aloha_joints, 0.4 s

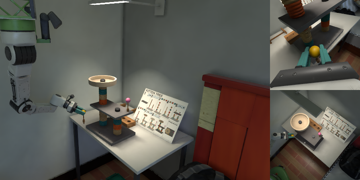R joints -119 28 79 61 -98 -65 -79, 656 359 878, 84 -29 -46, -33 -94 0, 32. Torso joints 594. Base. Camera 456 -1092 1541, 38 87 -31, 92 -39 4
[-2.085, 0.491, 1.386, 1.069, -1.705, -1.139, -1.377, 0.34, 0.594, 0.000, 0.000, 0.000]

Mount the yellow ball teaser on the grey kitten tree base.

[-2.084, 0.492, 1.385, 1.068, -1.706, -1.139, -1.376, 0.30, 0.594, -0.018, -0.020, 0.001]
